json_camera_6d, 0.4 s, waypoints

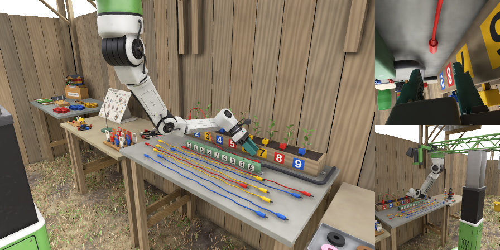R 335 129 1142, 65 75 -12, 48 -28 83, 43. Base. Camera 538, -2 -95 -30
{"arm": {"position": [0.335, 0.129, 1.142], "rotation": [-0.590, 0.602, 0.538, 0.478, -0.277, 0.834], "gripper": 0.043}, "base": [0.000, 0.000, 0.000]}

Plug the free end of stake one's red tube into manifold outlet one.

{"arm": {"position": [0.346, 0.171, 1.149], "rotation": [-0.610, 0.618, 0.496, 0.414, -0.286, 0.864], "gripper": 0.025}, "base": [0.000, 0.000, 0.000]}
